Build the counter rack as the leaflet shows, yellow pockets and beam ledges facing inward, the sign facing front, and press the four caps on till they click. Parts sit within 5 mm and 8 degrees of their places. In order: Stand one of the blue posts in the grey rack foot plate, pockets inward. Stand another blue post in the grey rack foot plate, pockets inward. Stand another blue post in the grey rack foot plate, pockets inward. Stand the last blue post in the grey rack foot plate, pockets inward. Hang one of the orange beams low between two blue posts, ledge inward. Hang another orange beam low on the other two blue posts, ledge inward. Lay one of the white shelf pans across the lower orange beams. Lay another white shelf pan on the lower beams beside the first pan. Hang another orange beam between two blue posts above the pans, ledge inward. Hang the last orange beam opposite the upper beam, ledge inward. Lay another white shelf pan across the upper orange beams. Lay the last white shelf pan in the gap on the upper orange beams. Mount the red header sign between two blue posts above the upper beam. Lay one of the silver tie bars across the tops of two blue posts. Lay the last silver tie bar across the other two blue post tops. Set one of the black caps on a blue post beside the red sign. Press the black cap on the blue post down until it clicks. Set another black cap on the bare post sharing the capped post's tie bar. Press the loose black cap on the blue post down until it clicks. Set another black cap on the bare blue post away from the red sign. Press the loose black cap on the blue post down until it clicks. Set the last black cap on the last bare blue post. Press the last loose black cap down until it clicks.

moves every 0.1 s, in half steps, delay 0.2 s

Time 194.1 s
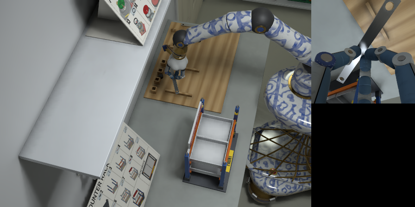C557 R493869526487599498597513518005t500488648i508507644m496507645e575774516

R501432398499472498500
R504436397497472499500
R506440394497472499500
R507444392498470501500
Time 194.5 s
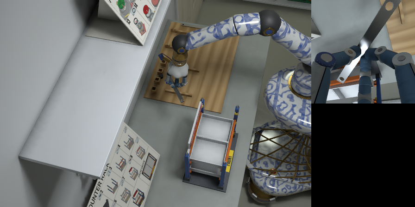C557 R493854504489599495592512538005t500488648i508507644m496507645e579770508

R513450390496468501500
R516454388496468499500
R518460388497468499500
R521468383496466501500
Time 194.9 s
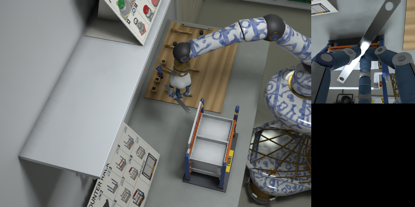C557 R495842480490599491581513558005t500488648i508507644m496507645e581769501

R525476383496464501500
R530486384496462501500e495516466
R531500383495462504500
R535514388495460504500
